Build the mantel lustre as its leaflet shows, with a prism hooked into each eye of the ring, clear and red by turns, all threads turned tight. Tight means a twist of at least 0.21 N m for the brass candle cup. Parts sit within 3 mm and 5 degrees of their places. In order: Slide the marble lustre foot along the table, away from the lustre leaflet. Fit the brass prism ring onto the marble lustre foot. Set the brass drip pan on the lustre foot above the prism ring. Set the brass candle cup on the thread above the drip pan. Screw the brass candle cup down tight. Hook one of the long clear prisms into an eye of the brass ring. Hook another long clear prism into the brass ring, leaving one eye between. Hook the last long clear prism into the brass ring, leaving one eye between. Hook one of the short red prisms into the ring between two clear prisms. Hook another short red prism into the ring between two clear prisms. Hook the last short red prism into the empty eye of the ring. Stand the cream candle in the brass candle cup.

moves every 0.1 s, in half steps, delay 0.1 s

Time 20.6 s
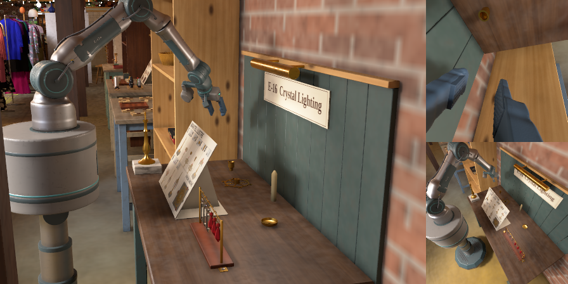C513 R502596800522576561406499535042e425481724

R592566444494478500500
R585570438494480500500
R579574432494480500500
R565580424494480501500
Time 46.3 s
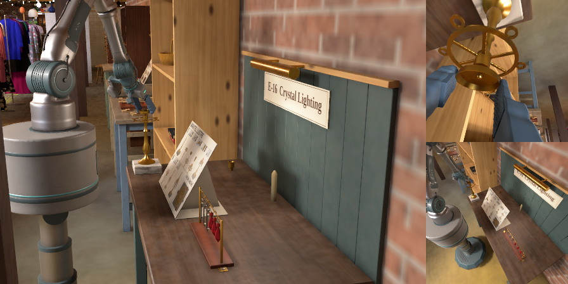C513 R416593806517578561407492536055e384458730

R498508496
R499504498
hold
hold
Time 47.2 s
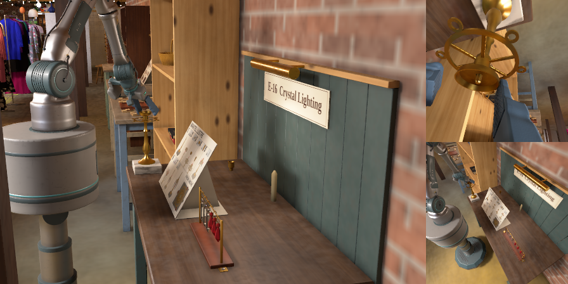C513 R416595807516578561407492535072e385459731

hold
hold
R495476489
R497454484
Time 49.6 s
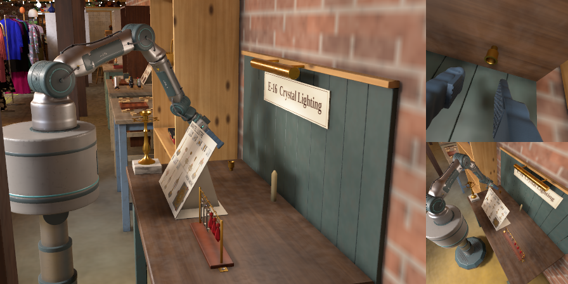C513 R508634803568572514480499598046e422509750

R520570500498514498500
R510546499498508498500
R502522498
hold
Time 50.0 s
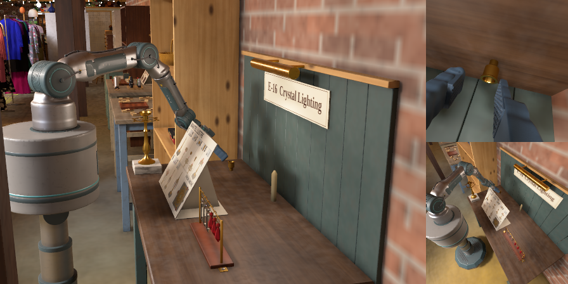C513 R513647804570571507490500599046e425527754

hold
hold
R498498498
R510504501
R528516505
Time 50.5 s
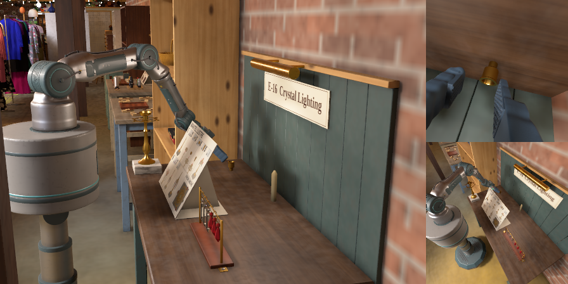C513 R512647804570571507490500599046e425529754

R539526507
R542532505502500500500
R532532500
R523528495
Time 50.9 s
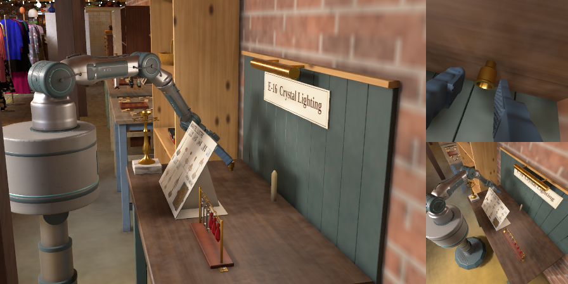C513 R520653806570571507490500599046e427538753

R511518493
hold
hold
R498496496
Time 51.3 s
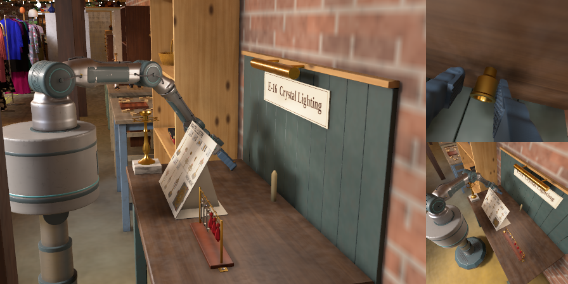C513 R523657805570571507490500599046e429545752

R498496496500500500477
hold
hold
hold
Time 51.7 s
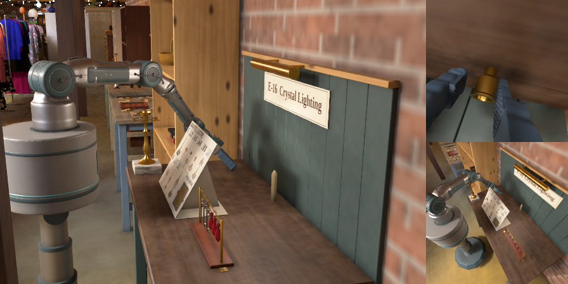C513 R523657805570571507490500599034e429545752

hold
hold
R498496496500500500494
hold
hold
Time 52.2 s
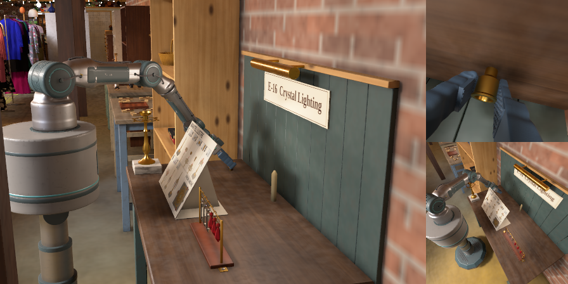C513 R523657805570571507490500599029e429545752

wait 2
R496496496
hold
R495496493
hold
R496496496
hold
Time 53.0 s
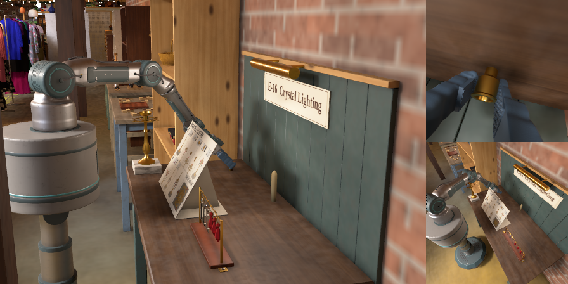C513 R523657805570571507490500599029e429545752

R498492496
R498474496
R494448497
R480420498500496500500
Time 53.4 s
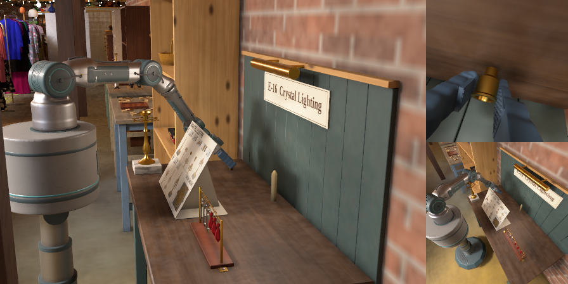C513 R523656805570571507490500599029e429543752

R462402498500492500500
R440394499500486500500
R421396501500480500500
R411400501500474502500
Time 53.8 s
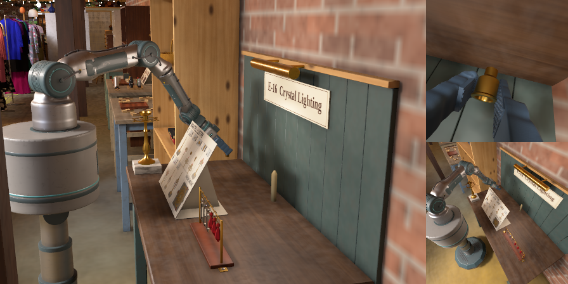C513 R516638806570570512484500599029e426522752

R408404501500472502500
R405408500499468502500
R401412500499466502500
R398416497499466502500
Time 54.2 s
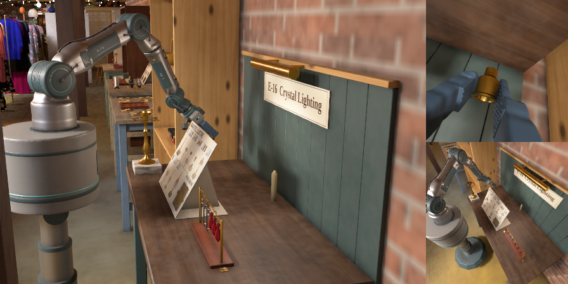C513 R498619807566570526464500593029e417496748

R395418498500466500500
R393422497500464500500
R390422496499464502500
R389426494499464502500
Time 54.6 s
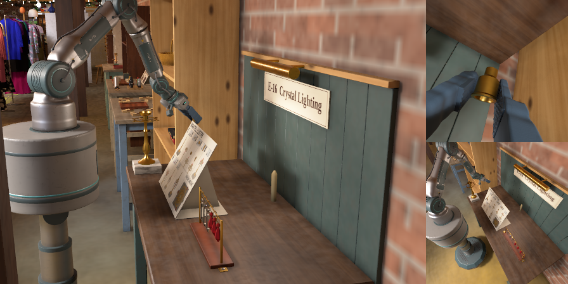C513 R477602807559570541443500582029e406477740

R387428496499464502500
R384434496500466503500
R380440496501468501500
R375452496501470502500
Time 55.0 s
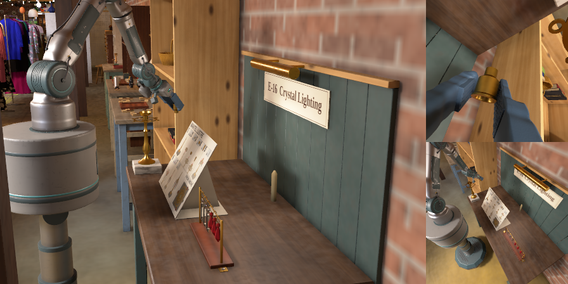C513 R454588806547571553425500566029e393462731

R374464497500470500500
R381484497498476501500
R397500498501482502500
R434518496501488502500
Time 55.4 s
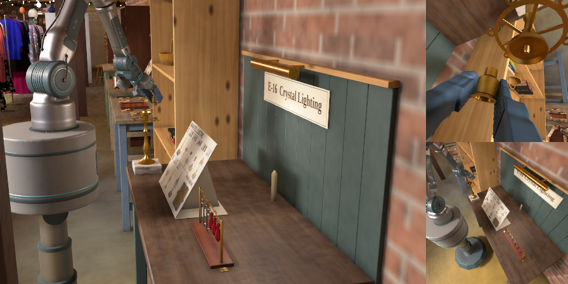C513 R429581805536571561414501550029e381454724

R467526497
R490520498
hold
hold
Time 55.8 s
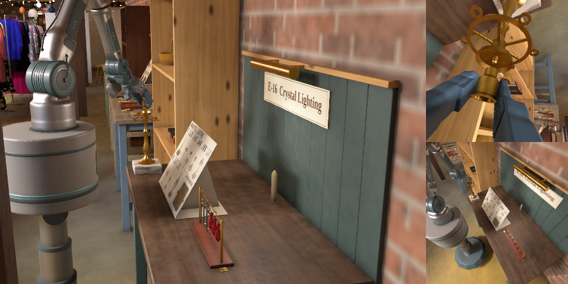C513 R420586805532571563411500546029e380455727

hold
R498498496
R499504498
R499508498
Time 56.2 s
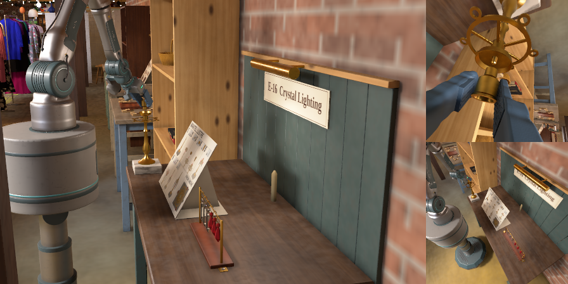C513 R420586805532571563411500546029e380455727

R498510496
R498510496
R498510496
R498508496
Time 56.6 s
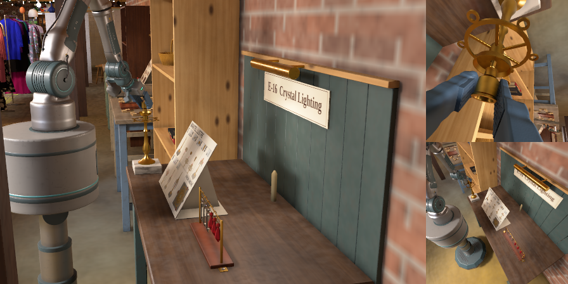C513 R420588805532571563411500546029e381456729

R498508496
R498506496
hold
R498498496
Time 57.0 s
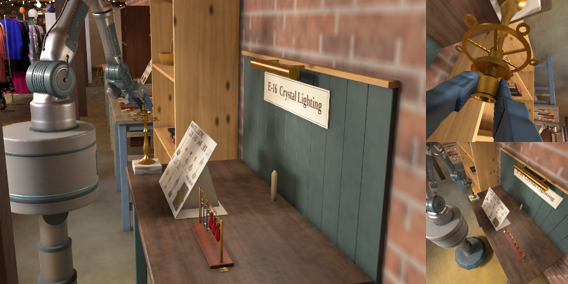C513 R420590805532571563411500546029e382458731

hold
hold
R498498496500500500517
hold
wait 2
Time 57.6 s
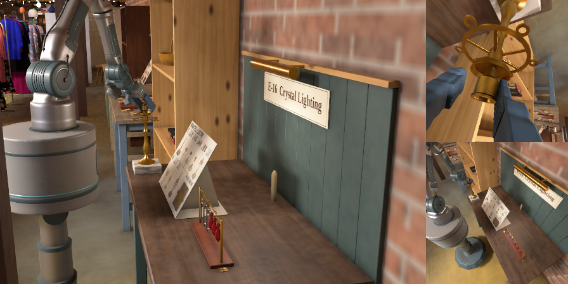C513 R420591805532571563411500546046e382458731

R498496496
R495496498
hold
hold
R499498498
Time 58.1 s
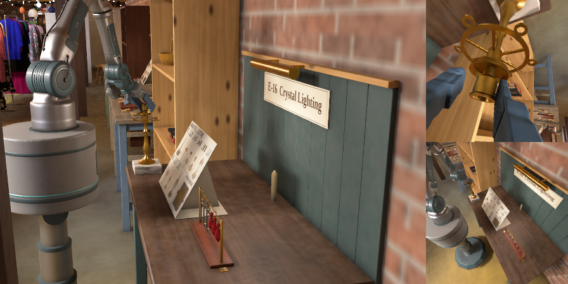C513 R419590806532571563411500546046e381458731

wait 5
R501498497
hold
hold
hold
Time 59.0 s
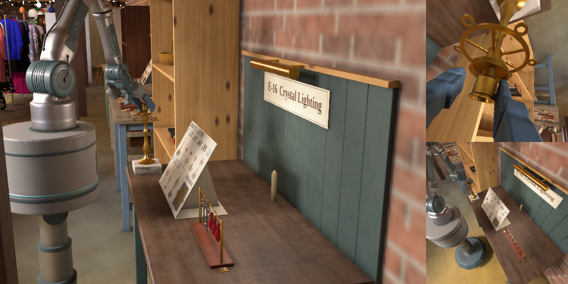C513 R420591806532571563411500546046e382458731

R496496497491500505500
R495496496480500510500
R495494494469500518500
R494496492460500523500
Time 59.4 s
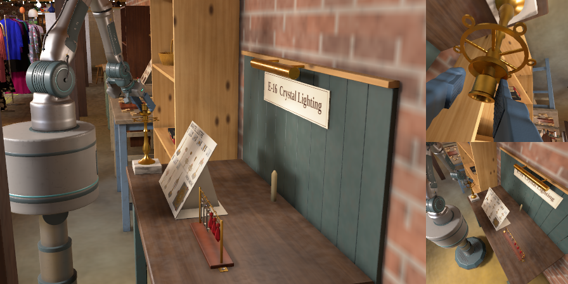C513 R419591806530576558411500546046e381457730

R495498491453502526500
R493500490449502528500
R491500491449500527500
R493500490450496525500
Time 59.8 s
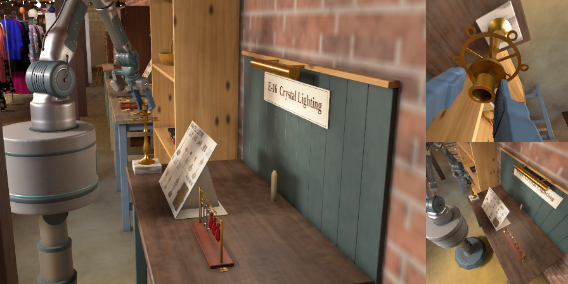C513 R418591804515594531412499547046e381457730

R494500489458496520500
R496498488469498514500
R497498490483500506500
R497498495495500503500
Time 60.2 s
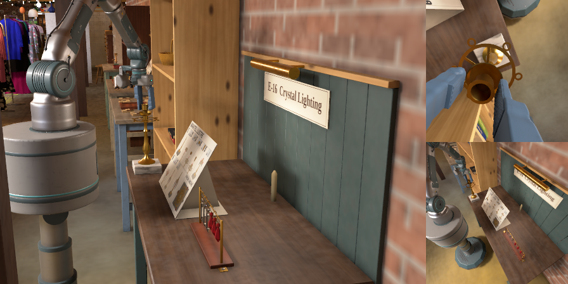C513 R417591803501600503411500545046e385463737

R498498496
hold
R499498498500500500500
R499498498
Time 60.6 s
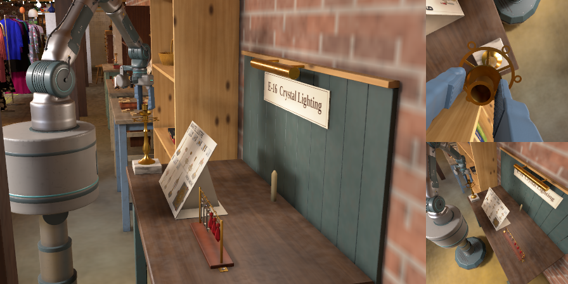C513 R417591803500600500411500545046e385464738

R502496495500500500480
R504496491
R506496490500498500500
hold
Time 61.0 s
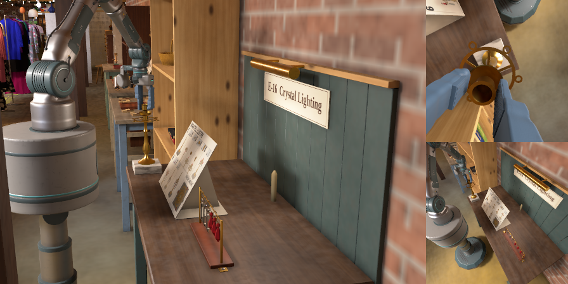C513 R418591802500600500411500545031e385464738

R499498498500512500500
R500498500500536500500
R504498503500564500500
R508498505500592500500
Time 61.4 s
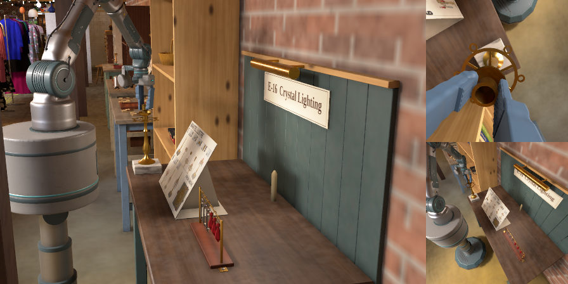C513 R418591802500600500416500554029e386464738

R512498505500610500500
R513498503501616498500
R516498499501616498500
R516498496501616498500
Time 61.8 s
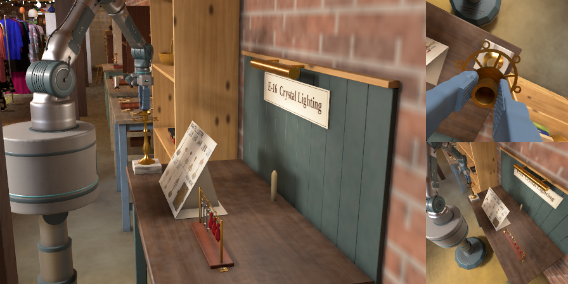C513 R420591804499600500473500596029e387465739

R517498491500616498500
R514498488500616498500
R514498484499616498500
R510498482499616498500
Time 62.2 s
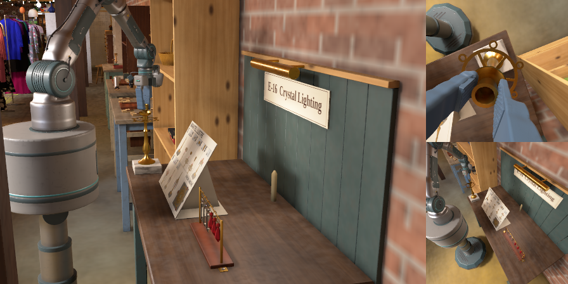C513 R423591804499600500553500585028e388466739

R508498479499616499500
R505498479498616499500
R500498478498604499500
R497498481498582500500
